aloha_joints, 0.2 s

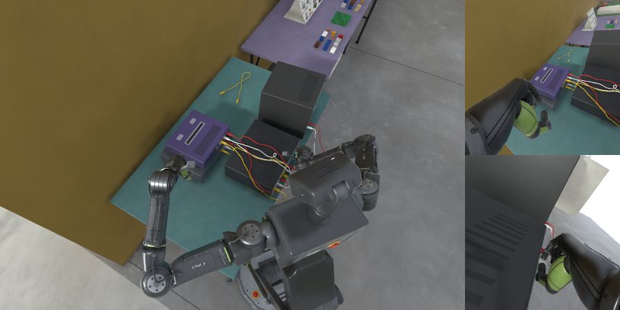R joints 64 46 -110 113 10 -95 145, 456 -265 53, 35 -6 -93, 56 -78 26, 1, tips 17 35 106, 19 56 108, 7 46 63, -10 43 55, -22 42 51. L joints 77 95 -49 118 107 -71 36, 380 336 418, -1 -42 -91, -100 1 0, 11, tips 18 -29 106, 17 -65 107, 6 -43 74, -10 -40 66, -21 -39 60. Torso joints 452. Base. Camera -155 361 1391, 48 -18 -86, -36 -93 0
[1.347, 1.652, -0.853, 2.068, 1.866, -1.234, 0.621, 0.11, 0.018, -0.029, 0.106, 0.017, -0.065, 0.107, 0.006, -0.043, 0.074, -0.010, -0.040, 0.066, -0.021, -0.039, 0.060, 1.121, 0.796, -1.916, 1.966, 0.174, -1.660, 2.526, 0.01, 0.017, 0.035, 0.106, 0.019, 0.056, 0.108, 0.007, 0.046, 0.063, -0.010, 0.043, 0.055, -0.022, 0.042, 0.051, 0.452, 0.000, 0.000, 0.000]

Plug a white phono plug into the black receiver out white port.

[1.347, 1.651, -0.853, 2.067, 1.866, -1.235, 0.621, 0.11, 0.018, -0.029, 0.106, 0.018, -0.065, 0.107, 0.006, -0.044, 0.074, -0.010, -0.040, 0.065, -0.021, -0.039, 0.060, 1.122, 0.794, -1.914, 1.961, 0.176, -1.656, 2.525, 0.00, 0.021, 0.054, 0.095, 0.023, 0.038, 0.096, 0.007, 0.046, 0.063, -0.011, 0.043, 0.055, -0.022, 0.042, 0.051, 0.452, 0.000, 0.000, 0.000]
